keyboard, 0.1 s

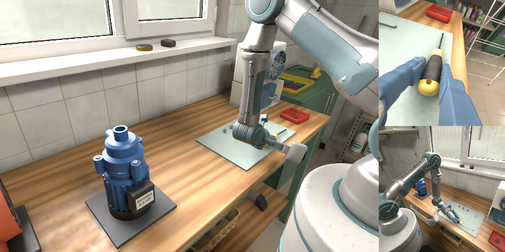R 355 510 772, 62 52 58, 68 1 -74, 32. Base. Camera 539, 2 50 86, 100 -3 0

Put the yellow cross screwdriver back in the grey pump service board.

> s1 x9
